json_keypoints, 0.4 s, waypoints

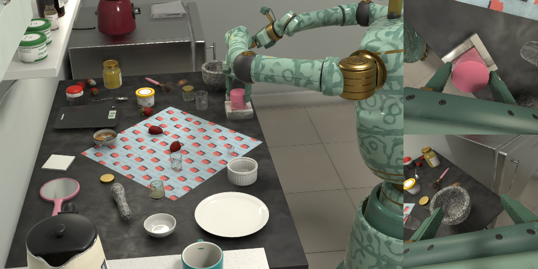R 739 -105 164, 84 18 -52, 22 -98 2, 110. L 612 104 71, 0 0 -100, 100 -5 0, 70. Base. Camera -562 1642 1016, 57 -65 -49, -76 -65 -3
{"right": {"points": [639.1, -126.3, 226.1, 725.3, -41.8, 162.4, 753.6, -168.5, 164.9]}, "left": {"points": [612.2, 104.1, 190.9, 656.8, 101.9, 70.8, 566.9, 106.6, 71.1]}, "base": [0.0, 0.0, 0.000]}

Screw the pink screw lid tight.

{"right": {"points": [638.4, -126.3, 226.5, 724.6, -41.9, 162.8, 752.9, -168.5, 165.4]}, "left": {"points": [612.3, 104.3, 188.9, 648.2, 130.8, 68.8, 575.5, 77.8, 69.1]}, "base": [-0.4, -0.4, 0.000]}
